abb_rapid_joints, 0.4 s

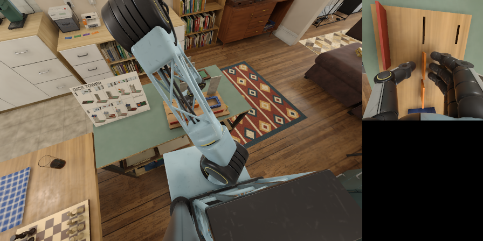R joints -39 41 -50 136 82 43 -79, 524 25 62, 10 21 -97, 99 1 11, 32, tips 0 -29 176, 30 27 178, 0 26 178, -30 26 178. Torso joints 509. Camera -4 187 844, 48 -12 -87, -25 -97 0
MoveAbsJ [-38.6,41.5,-49.6,135.9,82.2,43.1,-79.0], vmax, fine, tool0;
g_MoveTo 31.9;
Set_thumb [0.0,-28.9,176.0];
Set_index [30.3,26.9,177.9];
Set_middle [0.0,26.3,178.5];
Set_ring [-30.3,25.9,178.2];
Set_torso [509.0];

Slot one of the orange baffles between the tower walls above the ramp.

MoveAbsJ [-38.4,41.7,-49.3,135.9,82.7,43.1,-79.4], vmax, fine, tool0;
g_MoveTo 31.8;
Set_index [30.3,26.7,177.9];
Set_middle [0.0,26.2,178.5];
Set_ring [-30.3,26.1,177.6];
